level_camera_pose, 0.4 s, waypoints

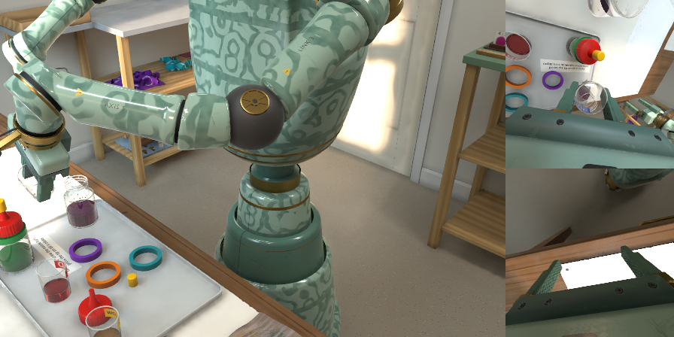R -514 543 1113, 0 100 0, 72 0 -69, 110. L -359 435 712, -34 89 31, -60 -46 66, 43. Base. Camera 588, 0 50 87, 100 0 0
R372636528500600500572500431110 L410609428466589531440454566043 B500500500

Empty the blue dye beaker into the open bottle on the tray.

L409619412466593513472477593039
